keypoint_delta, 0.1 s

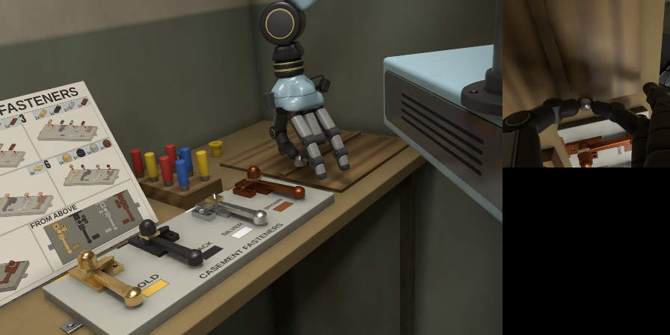R 65 354 957, 4 100 -6, 55 -7 -83, 18, tips 0 -23 158, 30 99 174, 0 18 161, -30 99 174. Base. Camera 401, -4 35 93, 99 11 0

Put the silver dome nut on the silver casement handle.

R500500500508499488491501512t500509496i500496501m500487493r500497502 B500500500
